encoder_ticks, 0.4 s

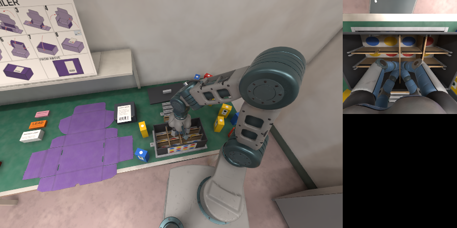R joints 21 -81 6 137 1 35 -3, 354 171 79, 2 1 -100, 46 89 2, 4, tips 0 -11 157, 11 0 157, 0 12 156, -11 0 157. Torso joints 582. Base. Head 6 56. Camera 11 171 742, 56 6 -83, 11 -99 0
2288,1125,2120,3610,2060,2447,2013,4,0,-11,157,11,0,157,0,12,156,-11,0,157,582,0,0,2048,2122,2684

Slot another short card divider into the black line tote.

2288,1124,2114,3609,2060,2453,2013,12,0,-16,156,16,0,157,0,16,156,-16,0,157,582,0,0,2048,2122,2684
